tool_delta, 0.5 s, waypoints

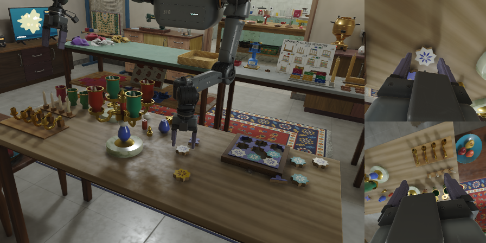R -549 248 1255, -13 95 -28, -86 3 51, 94. L 37 564 1002, 0 100 0, -99 0 15, 68. Base. Camera 605, 2 42 91, 100 -6 0

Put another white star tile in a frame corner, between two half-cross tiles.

R500500500 L500500516 B500500500
